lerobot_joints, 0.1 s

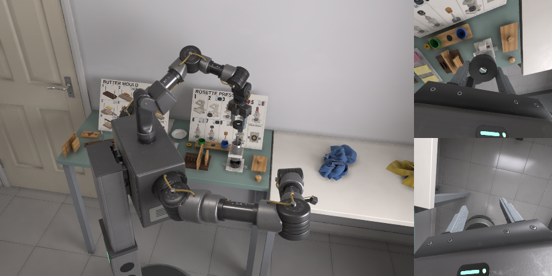R joints 106 48 -112 114 -72 -12 -16, 540 -343 153, 30 -6 -95, -17 -99 1, 72. L joints 120 23 -123 86 -72 28 -5, 584 242 253, 0 1 -100, 42 -91 -1, 57. Torso joints 790. Base. Camera -225 -1092 1368, 34 71 -61, 91 -42 1
{"right_j1.pos": 105.8, "right_j2.pos": 47.8, "right_j3.pos": -111.9, "right_j4.pos": 113.9, "right_j5.pos": -72.1, "right_j6.pos": -11.9, "right_j7.pos": -15.7, "right_grip.pos": 65, "left_j1.pos": 119.8, "left_j2.pos": 22.8, "left_j3.pos": -122.8, "left_j4.pos": 86.5, "left_j5.pos": -71.8, "left_j6.pos": 28.3, "left_j7.pos": -4.9, "left_grip.pos": 52, "t1.pos": 789.6, "forward.pos": 0.0, "left.pos": 0.0, "turn_left.pos": 0.0}

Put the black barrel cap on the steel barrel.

{"right_j1.pos": 105.7, "right_j2.pos": 47.7, "right_j3.pos": -111.9, "right_j4.pos": 113.8, "right_j5.pos": -72.0, "right_j6.pos": -11.9, "right_j7.pos": -15.7, "right_grip.pos": 65, "left_j1.pos": 119.7, "left_j2.pos": 22.1, "left_j3.pos": -121.2, "left_j4.pos": 91.5, "left_j5.pos": -70.4, "left_j6.pos": 27.2, "left_j7.pos": 1.3, "left_grip.pos": 43, "t1.pos": 790.2, "forward.pos": 0.0, "left.pos": 0.0, "turn_left.pos": 0.0}
